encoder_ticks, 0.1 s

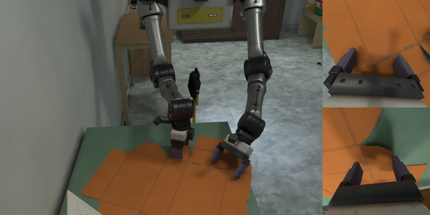R joints 31 -8 -7 68 -4 -98 120, 584 -127 35, 3 -1 -100, -94 35 -3, 76. L joints 39 1 -29 47 49 -47 135, 678 27 23, 44 -55 -71, -79 -62 0, 94. Torso joints 410. Base. Camera 1487 -194 783, -85 0 -53, 2 100 -4
2398,1961,1966,2821,2004,935,3411,76,2495,2056,1721,2583,2602,1515,3581,94,410,0,0,2048

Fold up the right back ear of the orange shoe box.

2396,1963,1964,2833,2004,928,3414,75,2492,2055,1719,2575,2603,1516,3574,94,409,0,0,2048
